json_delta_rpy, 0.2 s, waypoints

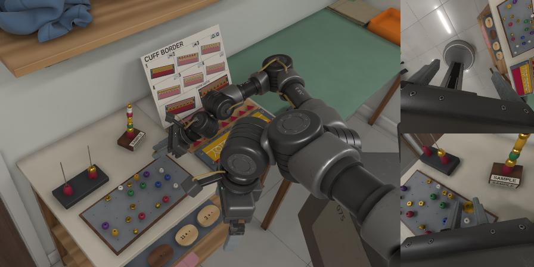R 501 -508 98, 71 -5 -70, -7 -100 0, 25. L 382 -56 446, 0 0 -100, 0 -100 0, 110. Base. Camera 536 291 1060, -15 -67 -73, -99 9 12

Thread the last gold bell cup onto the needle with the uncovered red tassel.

{"right": {"position": {"x": 41.6, "y": 19.9, "z": 18.8}, "rotation": {"roll": -0.2, "pitch": 0.5, "yaw": -1.0}, "grip": 0.18}, "left": {"position": {"x": 0.8, "y": -0.6, "z": -0.3}}, "base": {"forward": 0.2, "left": 0.0, "turn_left": 0.0}}
